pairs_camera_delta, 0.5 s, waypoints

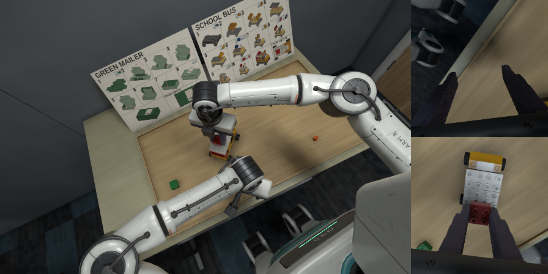R 45 9 718, 17 40 90, 92 26 -29, 30. L 135 182 690, 17 40 90, -92 -26 29, 73. Base. Camera 811, -17 -39 -90

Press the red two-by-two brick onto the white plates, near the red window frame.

R: position x=+3 y=+6 z=+12 rotation rx=+0.1 ry=-0.1 rz=+0.0 grip=-30 | L: position x=+0 y=+0 z=+0 | base forward=+0 left=+0 turn_left=+0.0
